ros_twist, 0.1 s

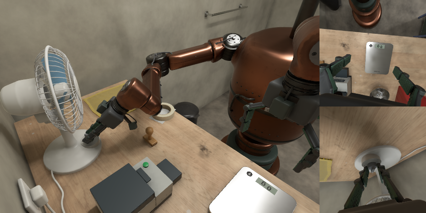R 831 -343 63, 54 -46 -71, 65 76 0, 30. L 540 150 194, 0 0 -100, 18 98 0, 138. Camera 954 201 565, -53 -60 -60, -75 66 -1

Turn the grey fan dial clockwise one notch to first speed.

right_twist: {linear: {x: 0.000, y: 0.000, z: 0.000}, angular: {x: 0.00, y: 0.00, z: 0.00}}
right_gripper: {position: 0.052}
left_twist: {linear: {x: 0.000, y: 0.004, z: -0.001}, angular: {x: 0.00, y: 0.00, z: 0.00}}
left_gripper: {position: 0.138}
